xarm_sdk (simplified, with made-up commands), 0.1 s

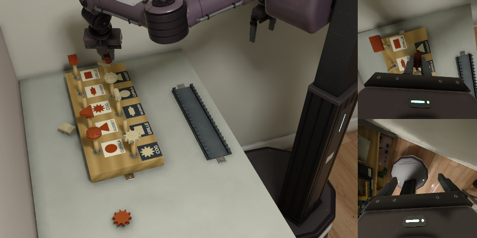R 278 -131 868, 0 0 -100, 0 -100 0, 110. L 469 460 956, 25 -26 -93, -72 -70 0, 18. Base. Camera -527 1123 1788, 51 -51 -69, -70 -71 0
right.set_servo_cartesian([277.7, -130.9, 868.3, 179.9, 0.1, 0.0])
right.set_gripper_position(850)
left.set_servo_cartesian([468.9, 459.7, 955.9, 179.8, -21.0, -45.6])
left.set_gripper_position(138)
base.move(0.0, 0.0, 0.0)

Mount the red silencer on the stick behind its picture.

right.set_servo_cartesian([277.9, -131.0, 868.2, 179.9, 0.2, 0.0])
left.set_servo_cartesian([484.7, 508.1, 961.9, 179.7, -20.7, -36.1])
left.set_gripper_position(7)
